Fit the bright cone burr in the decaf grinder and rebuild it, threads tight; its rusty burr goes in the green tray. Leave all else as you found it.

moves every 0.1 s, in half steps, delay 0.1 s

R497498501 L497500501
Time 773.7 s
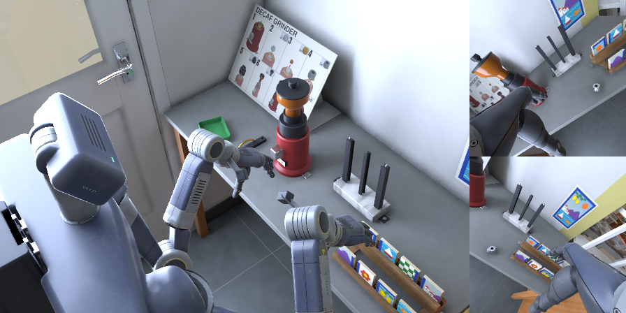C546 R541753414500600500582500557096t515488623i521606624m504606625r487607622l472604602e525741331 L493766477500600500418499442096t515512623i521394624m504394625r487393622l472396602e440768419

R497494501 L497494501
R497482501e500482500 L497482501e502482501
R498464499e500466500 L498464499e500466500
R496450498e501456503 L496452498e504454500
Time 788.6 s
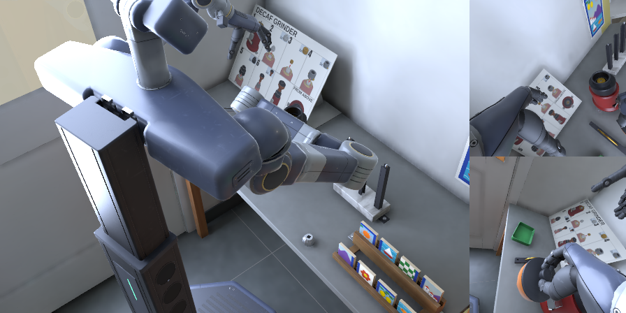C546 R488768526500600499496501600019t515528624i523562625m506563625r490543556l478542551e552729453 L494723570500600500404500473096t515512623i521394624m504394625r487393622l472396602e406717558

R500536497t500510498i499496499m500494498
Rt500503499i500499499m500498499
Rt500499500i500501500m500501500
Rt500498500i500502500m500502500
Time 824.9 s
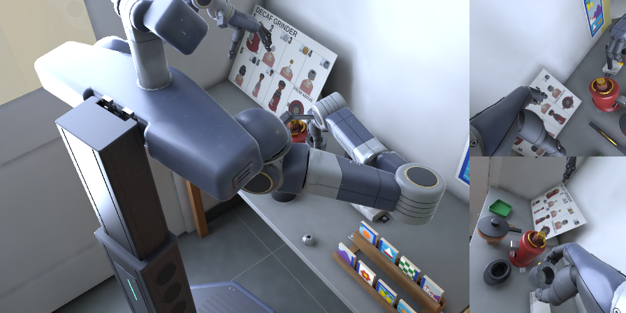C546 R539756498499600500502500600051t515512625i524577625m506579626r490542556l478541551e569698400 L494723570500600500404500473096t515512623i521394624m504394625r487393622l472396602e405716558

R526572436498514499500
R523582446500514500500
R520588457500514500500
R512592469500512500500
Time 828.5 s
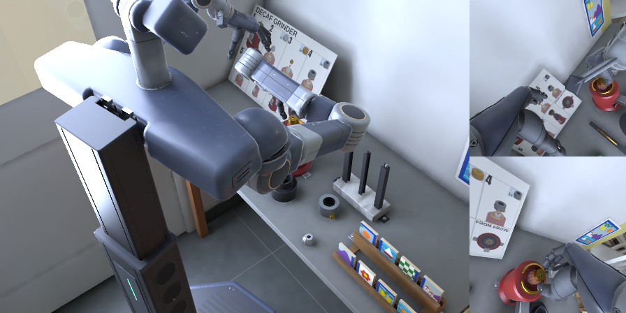C546 R523755532500600500599500511032t515523625i524571625m506570625r491540566l479539559e549710472 L494723570500600500404500473096t515512623i521394624m504394625r487393622l472396602e405717558

R500516497i500495500e504486501
R501508496502500501500t500506500i500495500m500495500e504488501
Rt500505500i500495500m500495500e506490499
Rt500505500i500495500m500495500
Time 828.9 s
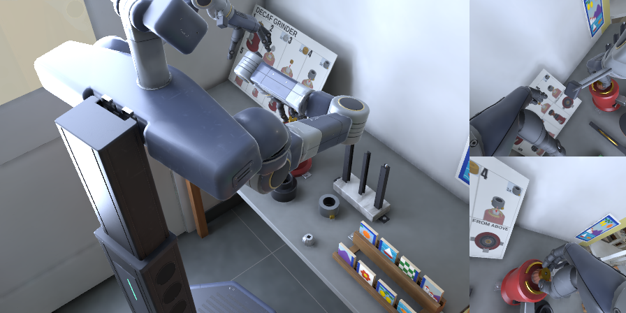C546 R523757532499600500599501511021t515530625i524565626m506565625r491540566l479539559e550708472 L494723570500600500404500473096t515512623i521394624m504394625r487393622l472396602e405717558

Rt500503499i500499500m500499500
Rt500509497i499497498m500497498r500501499l500500499
R498500496500492500500t501515495i499494498m500494497r500500497l500500497
R500498497501454498500t501516495i499492498m499492497l501500497e534464476
R501498498500412500500r500500497
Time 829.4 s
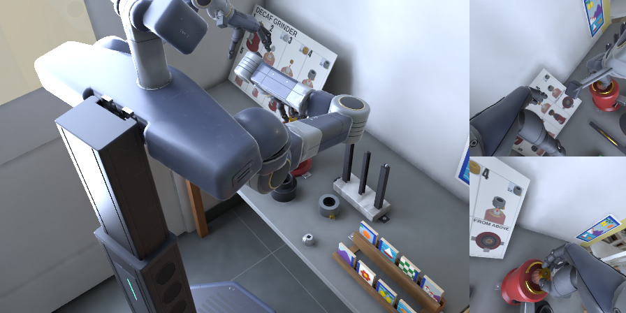C546 R523757532500600500597500526017t515532624i524564625m506565625r491540563l479539557e553705470 L494723570500600500404500473096t515512623i521394624m504394625r487393622l472396602e405717558

R501498496500394500500r500500497l501501497
R500498497502390501500
R501498498500388500500r499500497l500500498e555480403
R498498499500390500500r499500497l500500498e545470413
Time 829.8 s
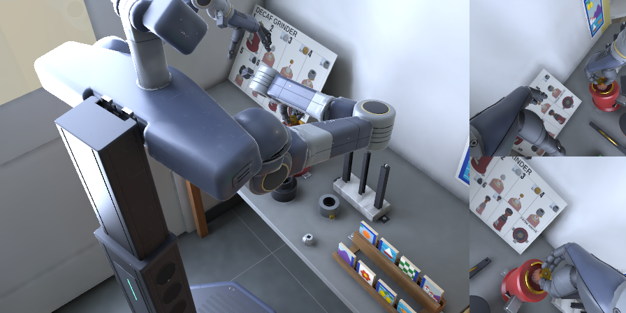C546 R523757531500600499548501588017t516532624i524563625m505564625r491540560l479540554e566699452 L494723570500600500404500473096t515512623i521394624m504394625r487393622l472396602e405716558

R498500499502404501500
R498500499500418503500
R498500499500424503500r500501498l500501499e509474476
R497500500502428501500
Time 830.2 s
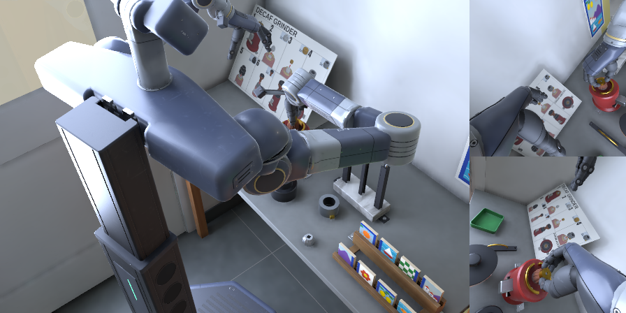C546 R523757531500600498491502600017t516532624i524563625m505564625r490540558l479540553e570693441 L494723570500600500404500473096t515512623i521394624m504394625r487393622l472396602e405717558

R497498500503430500500
R497500500500430500500t500515495m501494498r500502499l500501499
R497500500500424500500e490532522
R496500499500418500500
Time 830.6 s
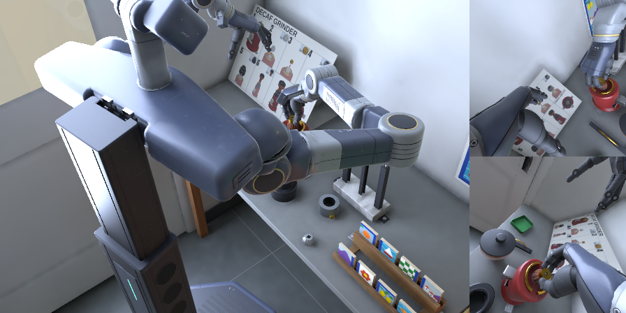C546 R524757531501600499436501577017t516531624i524563625m506563625r490542556l478541551e570697442 L494723570500600500404500473096t515512623i521394624m504394625r487393622l472396602e405717558

R496500499499410502500e476530555
R496500499499400502500
R494500498500392500500e456506593
R494500498500388500500
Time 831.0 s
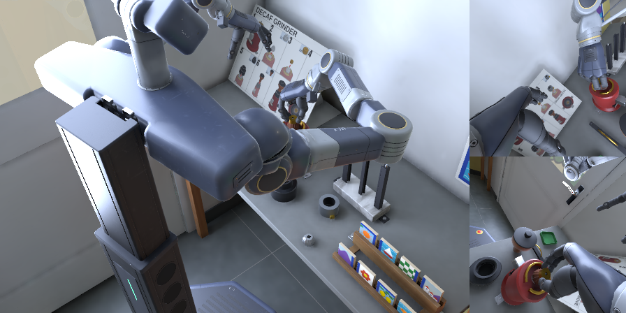C546 R524757532500600500401500516017t517531624i524563625m506563625r490542556l478542551e564701456 L494723570500600500404500473096t515512623i521394624m504394625r487393622l472396602e405717558

R494500498498386499500e430482608
R494500498497386497500t498515495m500495498r499501500
R493498497496400499500t498510497i499496499m500497499r500501500
R494498495497438500500t500502500i500499500m500499500r501500500
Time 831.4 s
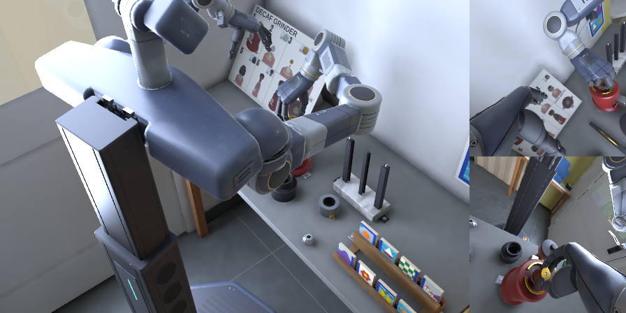C546 R524757532500600501415501447017t517531624i524563625m506563625r490543556l478542551e549697476 L494723570500600500404500473096t515512623i521394624m504394625r487393622l472396602e405716558

R494500495498478499500t500499500i500501500m500501500r500499500
R497500495498508499500t500498500i500502500m500503500e500498500
R498502493498536499500t499498500i500504500m500505500e522504479
R499502494498570499500t499497499i500505500m500505500r500500501l500500501
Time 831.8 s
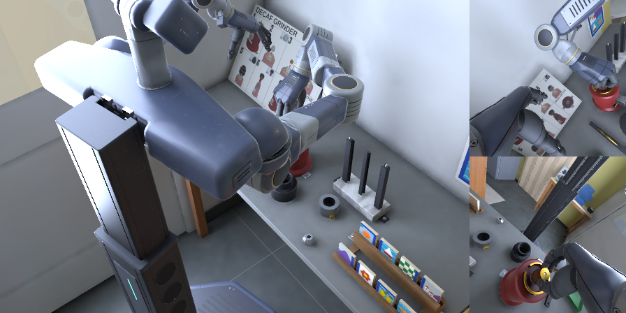C546 R523757532500600500421500438022t517527625i524565625m506565625r490542556l478542551e549697476 L494723570500600500404500473096t515512623i521394624m504394625r487393622l472396602e405717558

R501502496500596500500t499497499r500500503l500500503e566518422
R502500494500606500500t499498499r500499503l500499503
R502498494500608500500t499499500r500499507l501498505
R501496496500610500500l500499503e550510404
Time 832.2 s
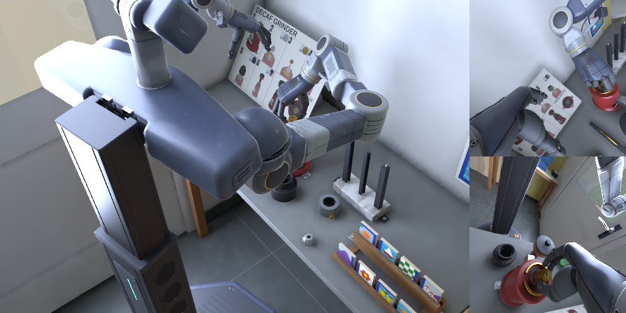C546 R523758532501600499401501514030t516524624i524569625m506569625r490541561l478540555e563701457 L494723570500600500404500473096t515512623i521394624m504394625r487393622l472396602e405717558

R498498496500606500500l500500503e541490415
R497498497502594501500r500500502l500500502e530466437
R498498499503582500500r500500502
R500498497501574498500e515436476
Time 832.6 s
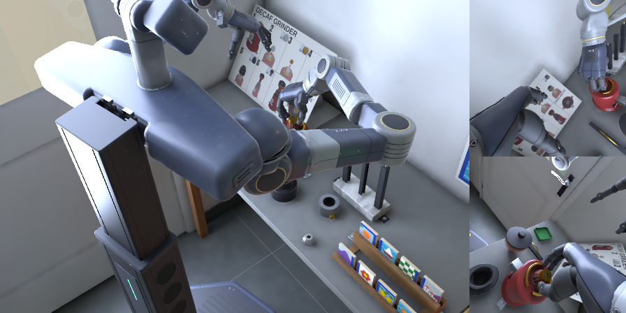C546 R523757532500600499429501570030t515524624i524569625m506569625r490541565l478540558e570695443 L494723570500600500404500473096t515512623i521394624m504394625r487393622l472396602e405716558

R500500497500568500500l501500501
R500500497502564501500e503464500
R497498497502562501500e500510500 Le503500500
R497498497500568500500l500499501e495542509
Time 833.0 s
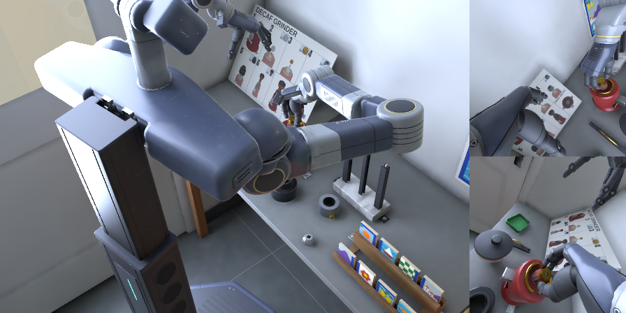C546 R523758531500600499471501596030t515524624i524569625m506569625r490541566l479540559e571687442 L494723570500600500404500473096t515512623i521394624m504394625r487393622l472396602e406717558

R498498499500578500500
R500498500501586498500
R500498500501596498500e473528565
R500498500500604500500
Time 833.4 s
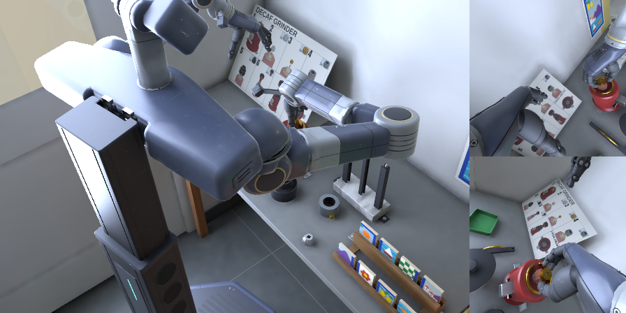C546 R523758531499600500539501592030t515524624i524569625m506569625r490541566l479539560e567696450 L494723570500600500404500473096t515512623i521394624m504394625r487393622l472396602e406717558

R500498500500608500500e446530592
R498500499498610499500t500505500i500495500m500496500e437526593
R498500496498610499500
R497502495497596497500i500494500m500496500e438518571
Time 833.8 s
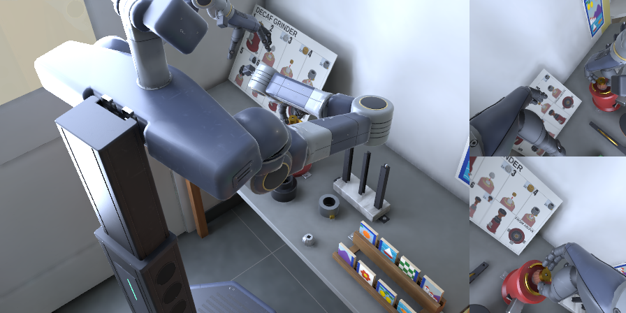C546 R523757532499600502594501535024t515527624i524566626m506566625r490541566l479539560e555702468 L494723570500600500404500473096t515512623i521394624m504394625r487393622l472396602e406717558

R499502494497556497500t500504500i500494500m500496500
Ri499494500m500501500
R499500494t500501500i499500500
Rt500504499i499497499m500497499r500500499l500500499
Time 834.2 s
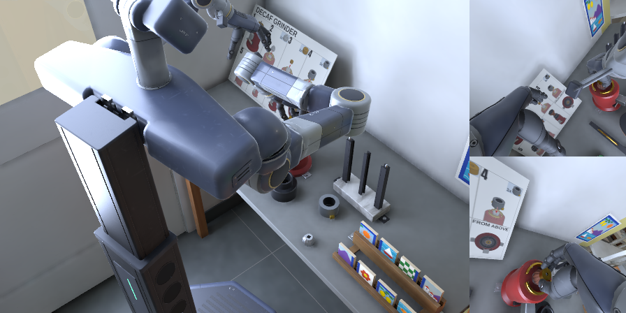C546 R523757532500600501599500511020t515529624i524562626m506566625r490541566l479539560e551703473 L494723570500600500404500473096t515512623i521394624m504394625r487393622l472396602e406717558

R498500496499486502500t501510497i499493497m500494498r500500497l501500498
R500500497499444502500t501514496i498490497m500492498l501500497e538476466
R500498497500406500500r500500497
R499498494500392500500r500500497l501500497e564470421
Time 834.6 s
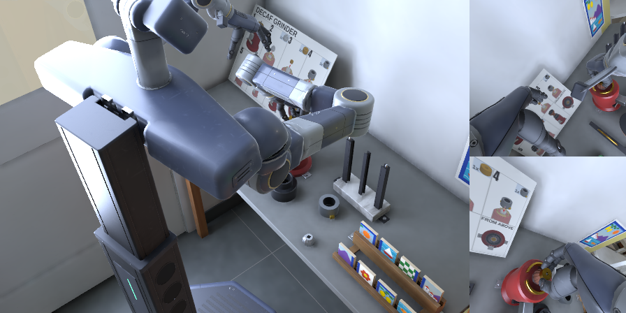C546 R523758532500600500588500547017t516531624i524562626m506564625r490541563l479539557e557699466 L494723570500600500404500473096t515512623i521394624m504394625r487393622l472396602e406717558

R498498496500390500500r500500497e562468411
R498500496500388500500t500513496i499491497r500500497l500501498
R498500496500394503500r500500497l500500498e539472416
R498500496500410503500e526458439
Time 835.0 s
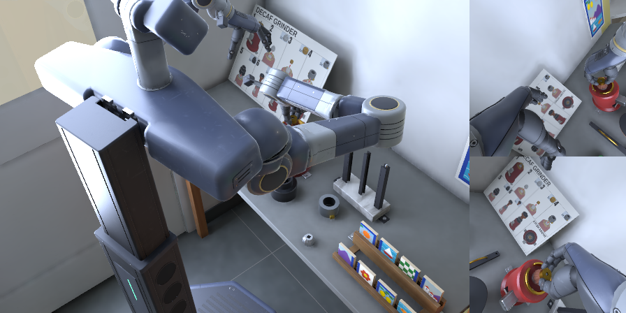C546 R523758532500600499535501594017t515531624i524562626m506564625r490540560l479539554e568692448 L494723570500600500404500473096t515512623i521394624m504394625r487393622l472396602e406717558

R500500497502424501500r500501497l500501498
R500500497502430501500
R500500497499434502500
R498500499500438500500
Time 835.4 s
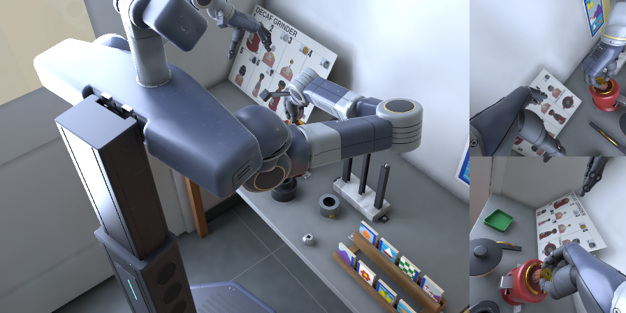C546 R523757531500600499472501596017t515531624i524561625m506564625r490541557l479540552e570686442 L494723570500600500404500473096t515512623i521394624m504394625r487393622l472396602e405716558

R500500500502438501500i499492498r499501499l500501499
R500500497500434500500e497542507
R498500499500426500500
R498500499500418500500e483550537
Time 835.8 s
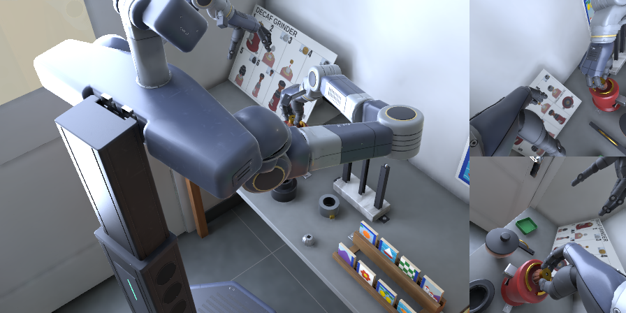C546 R523757532501600499435501576017t515530624i524561626m506563625r490542556l478541551e570694444 L494724570500600500404500474096t515512623i521394624m504394625r487393622l472396602e406717558

R498500499499408502500
R498500499500396500500e461520584
R497500497500390500500
R496500499498388499500e435490609
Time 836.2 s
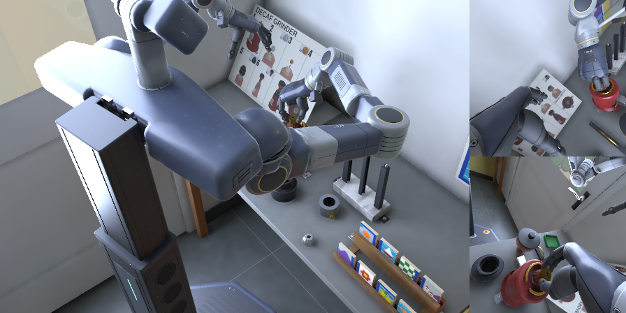C546 R524757532500600500401500515017t515530624i524561626m506563625r490542556l478541551e562699459 L494723570500600500404500473096t515512623i521394624m504394625r487393622l472396602e406717558

R496500499498386499500
R497500497498388499500t500513496i498494498m500496498r500501499e415480599
R497500497498418499500t500506498i499497499m500498499
R496500499500460497500t499500500i500501500m500501500r500499500
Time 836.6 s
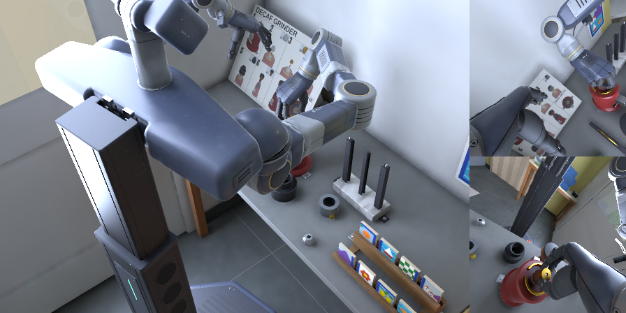C546 R523757532500600500423500436017t517529624i524561626m506562624r490543556l478541551e548695478 L494723570500600500404500473096t515512623i521394624m504394625r487393622l472396602e406717558

R497498497500496497500t499498500i500501500m500502500r500499500
R498498496498520499500t498498500i500503500m500504500
R500500497498554499500t499497500i500503500m500505501
R501500496501586498500t499496500i500507500r500500503l500499502e563510435
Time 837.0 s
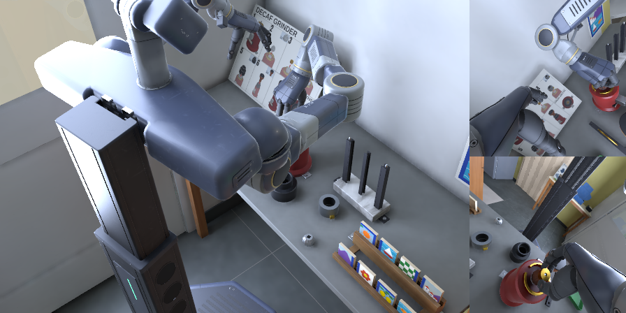C546 R523757532500600500419500442023t516526624i524564626m506565624r490542556l478541551e550697475 L494723570500600500404500473096t515512623i521394624m504394625r487393622l472396602e405717558

R501498496501604498500m500503501r500499503l501498505
R502496494500608500500t499499500m500502500r500499507l500499504
R501498496502608501500t500501500i499501500e556504402
R500498497503608500500t500501500r500499503l500500502
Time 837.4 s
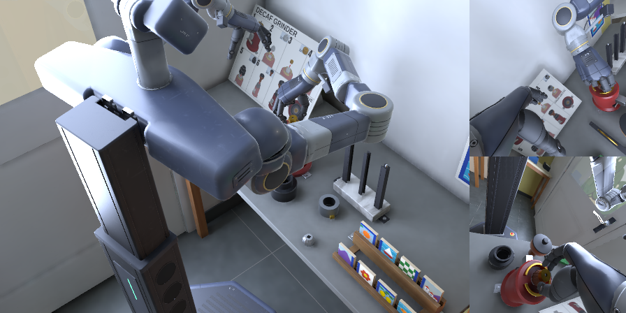C546 R523757532500600499401501514031t515523624i524570626m506569625r490540562l478540555e565698455 L494723570500600500404500473096t515512623i521394624m504394625r487393622l472396602e405717558

R500498497501600498500r500500502e535476425
R500498497502588501500r500500502e523448452
R500498497502580501500r500500502l500500502
R500498497500570500500r500500502
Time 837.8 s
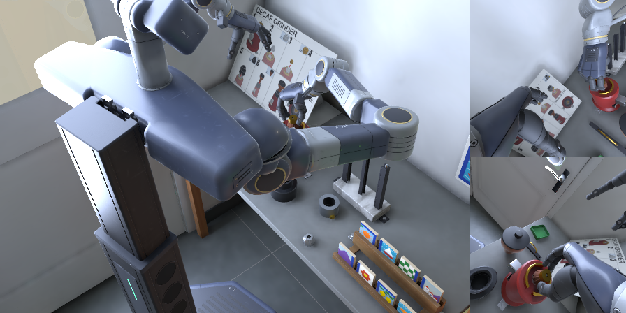C546 R523757532500600499434501575031t515524624i523570626m506569625r490540565l478540557e570688443 L494723570500600500404500473096t515512623i521394624m504394625r487393622l472396602e406717558

R498500499500560500500
R497500497500556500500l501500501e494452511
R495500496500556500500e499498504
R497500497500564500500e504548501
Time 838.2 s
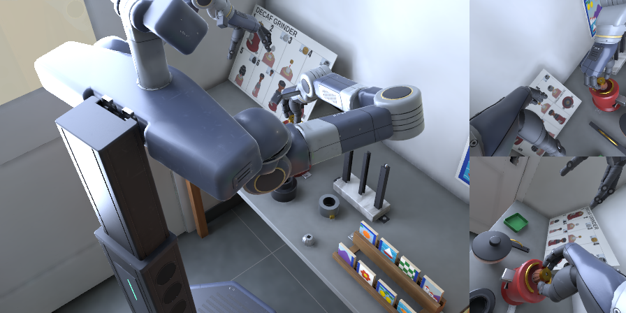C546 R523758531500600499479501598031t515524624i523570626m506569625r490540566l479540559e569679445 L494723570500600500404500473096t515512623i521394624m504394625r487393622l472396602e406717558

R501498498502572501500e500568510 Le500498500
R503496500503578500500
R500498500501592498500
R499498502500604497500e459532585
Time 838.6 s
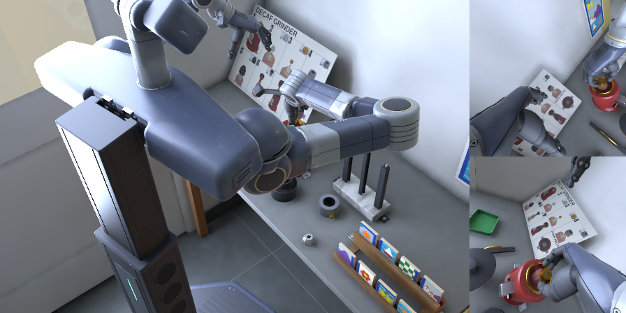C546 R523757531499600500528501596031t515524624i523570626m506569625r490540566l479540559e568691450 L494723570500600500404500473096t515512623i521394624m504394625r487393622l472396602e405717558

R498500499498608499500e450522593
R498500499500610500500t500505500i500494500m500495500
R500500497498610499500e435532584
R499500494497598497500t500505500i500493499m500495500e437516572
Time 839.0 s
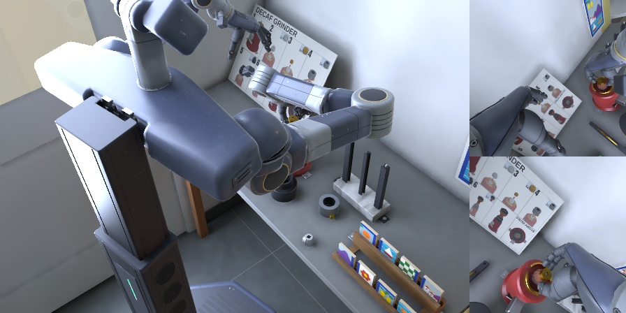C546 R523757532499600501589501546025t515526624i523567626m506567625r490540566l479540559e556697469 L494723570500600500404500473096t515512623i521394624m504394625r487393622l472396602e406717558

R498500493497560497500t500504500i500493500m500495500
Rt500504500m500499500
Rt500500499i500498499m500498499
R498500496499500502500t500506498i499496498m500496498r500500499
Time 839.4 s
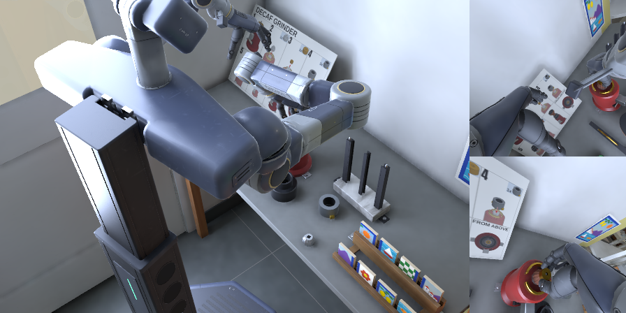C546 R523757532500600501599500511019t515529625i524563626m507565626r490540566l479540559e551698474 L494723570500600500404500473096t515512623i521394624m504394625r487393622l472396602e405716558

Rt501512496i499493497m499493497r500500497l500500497
R498500496500488500500t501515496i498492497m499492497
R498500496500448500500r500500497e531480471
R500498497499410502500i498491497m500492497r500500497l501501498
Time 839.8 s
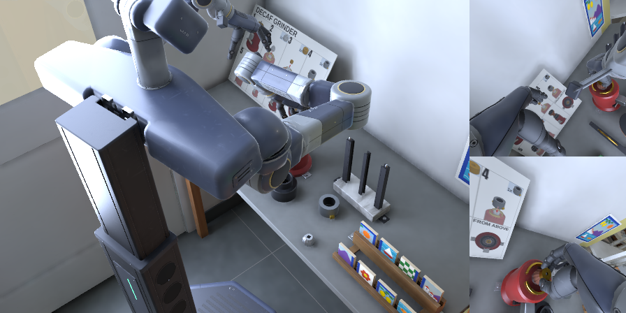C546 R523757532500600500598500519017t515531624i524563625m506564625r490540564l479540556e554696471 L494723570500600500404500473096t515512623i521394624m504394625r487393622l472396602e405717558

R501498496499392502500r500500497l501501498e565470419
R500500497502388501500r500500497l501501498e560470410
R498500496502390501500r500500497l500500498
R498500496500394500500e541468417
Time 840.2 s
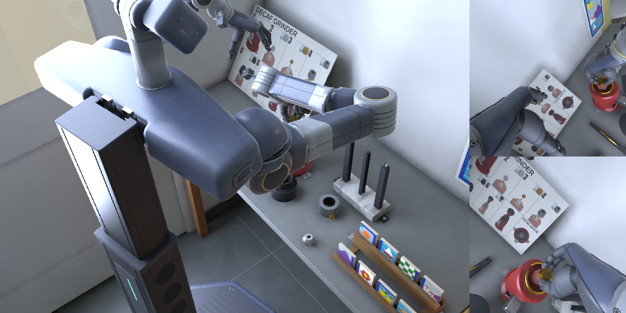C546 R523757532499600499554501584017t515531624i524562625m506563625r490540560l479541554e566690453 L494723570500600500404500473096t515512623i521394624m504394625r487393622l472396602e405716558

R498500496500410500500r500501497l500500498e524456445 Le505506504
R498500496500426503500e512456463
R498500496500434503500 Le502498501
R500500497500438500500r499501499l500501499
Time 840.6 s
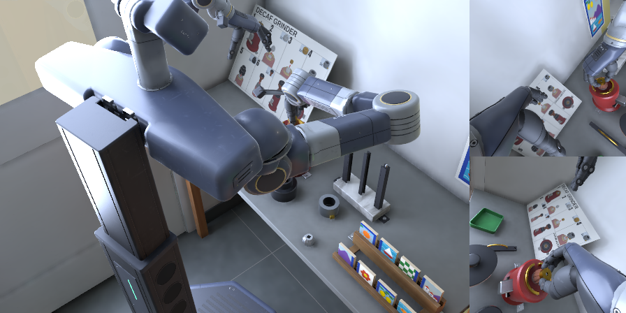C546 R523757532500600499493501600017t515531624i523562625m506563625r490541557l479541552e570681444 L494724570500600500404500473096t515512623i521394624m504394625r487393622l472396602e406717558

R498500499500440500500
R498500499499442502500
R498500499499440502500i499492498m500493498r500502499e503554497
R498500499502432501500
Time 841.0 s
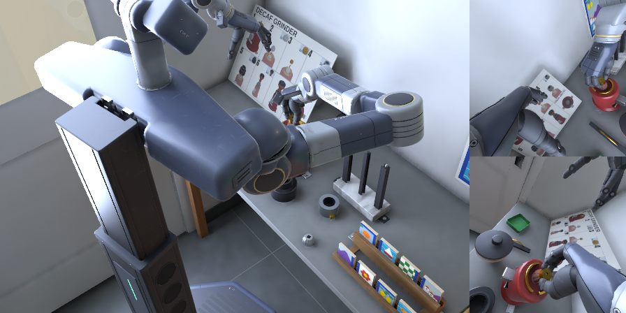C546 R523757532500600499451501587017t515531624i523562625m506563625r490542556l478542551e570687443 L494723570500600500404500473096t515512623i521394624m504394625r487393622l472396602e405717558

R498500499502422501500e487560528
R498500499500414500500
R498500499500402500500e468528572
R497500497500392500500
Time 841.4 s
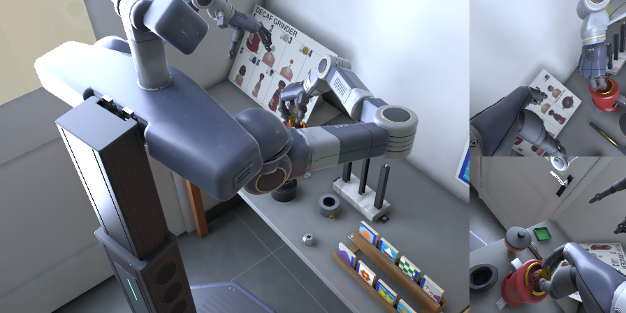C546 R523757532500600499410500544017t516530624i524561625m506562625r490543556l478542551e566697452 L494723570500600500404500473096t515512623i521394624m504394625r487393622l472396602e405717558

R497500497500388500500
R497500497498388499500e428492609
R497500497500388497500
R496500499500400497500t500510497i499495498m500497498
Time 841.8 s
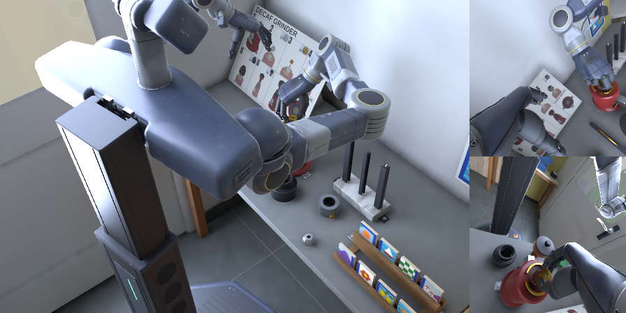C546 R524757532500600500407500464017t516530624i524561625m506562625r490543556l478542551e553696473 L494723570500600500404500473096t515512623i521394624m504394625r487393622l472396602e405717558

R497500497498440499500t500503500i500499500m500499500e447488553
Rt499499500i500501500m500502500
R498500499500510497500t498499500i500503500m500503501
R500498497500536497500t499498499i500504500m500505500
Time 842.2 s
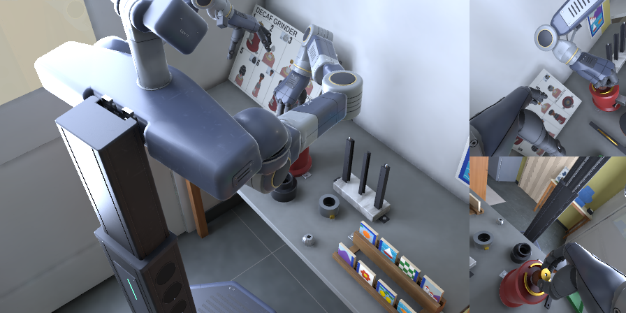C546 R523757532499600499425499434020t517527625i524562625m506562625r490543556l478542551e547695478 L494723570500600500404500473096t515512623i521394624m504394625r487393622l472396602e405717558

R501498496501570498500t499497499i500507500m500506500r500499501l500500501
R501500496501596498500t499497500i500505500r500498504l500498504e569512422
R503498497501606498500t499497500l500499503
R503498497501610498500t499500500r500499506l501498505e561504405
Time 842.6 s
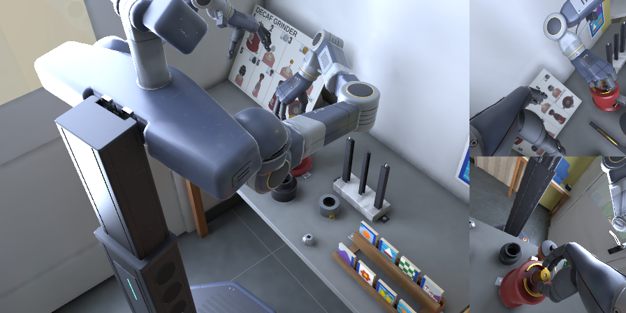C546 R523757532501600499401501483030t516523624i524569625m506569625r490541558l478540553e560697463 L494723570500600500404500473096t515512623i521394624m504394625r487393622l472396602e405716558

R501498496502610501500r500499505l500500503
R501498496502606501500r500499504l500500503e541478417
R498498499502594501500t500501500r500500502l500500502e528450443
R500498500501582498500r500500502
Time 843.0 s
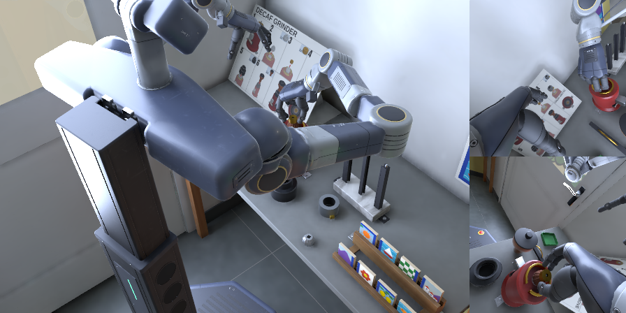C546 R523757532500600499419501559030t515524624i524569625m506569625r490540564l478540557e569692446 L494723570500600500404500473096t515512623i521394624m504394625r487393622l472396602e405717558

R501500498501574498500e504422488
R500498497501562498500l501500501
R500498497502554501500
R498498496502550501500e485444519
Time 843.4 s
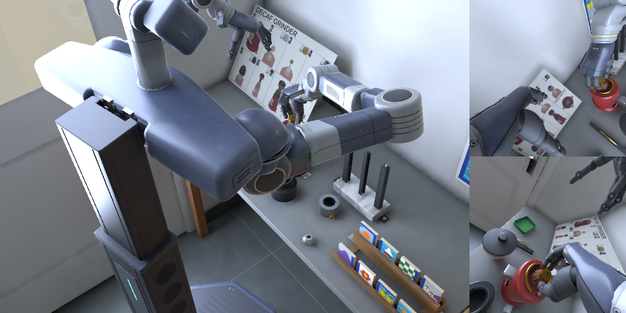C546 R523757532500600499458501591030t515524624i524569625m506569625r490540566l479540559e569675445 L494723570500600500404500473096t515512623i521394624m504394625r487393622l472396602e406717558

R497500495500550500500e493482512
R497500497500558500500e505536504
R500500500500566500500e509578505
R502496501500572500500e503584515
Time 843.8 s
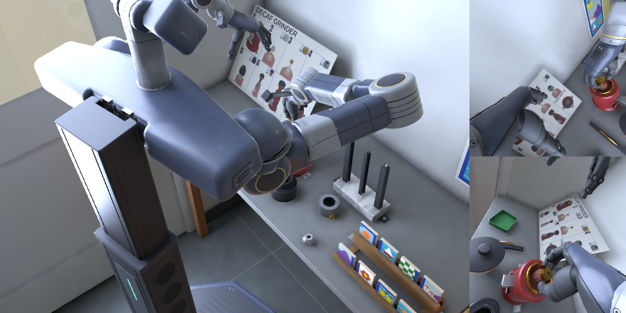C546 R523757531500600499504501600030t515524624i524569625m506569625r490540566l479540559e569680447 L494723570500600500404500473096t515512623i521394624m504394625r487393622l472396602e406717558

R500498500501584498500
R500500500501600498500e465540575
R498498499501608498500e455524587
R498498499500610500500t500503500i500497500m500497500
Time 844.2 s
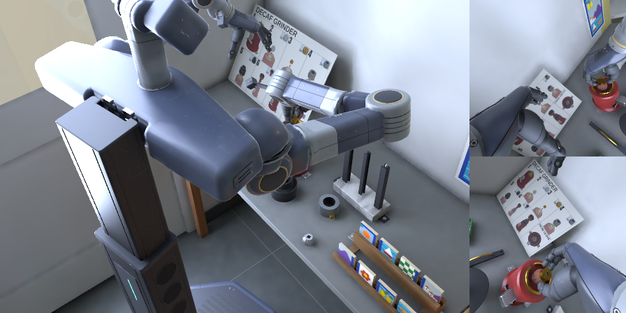C546 R523757532499600500560500580030t515524624i524569625m506569625r490540566l479540559e563690460 L494723570500600500404500473096t515512623i521394624m504394625r487393622l472396602e405716558

R498500499498610499500t500504500i500495500m500495500e436536585
R500500497498604499500t500504500i500495500
R498500493498568499500t500504500i500495500m500495500e455520546
R498502493497526500500t500504500i500495500m500501500
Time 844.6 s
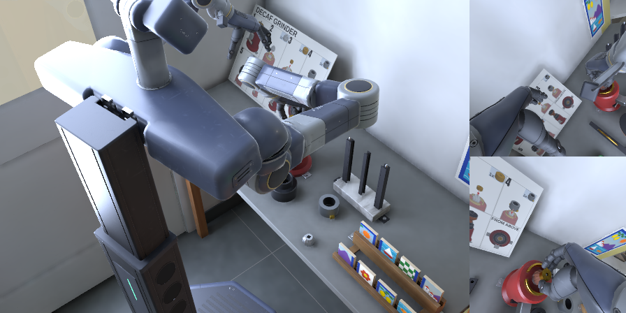C546 R523757532500600501599500513021t515529624i524564626m506565626r490540566l479540559e552696474 L494723570500600500404500473096t515512623i521394624m504394625r487393622l472396602e405717558

Ri500499500
Rt500501499i499498499m500497499
R498500496498494499500t500506498i499495498m500494498r500500499l500500499
R500500497500458500500t501510497i498492498m500493498r500500497l500500497
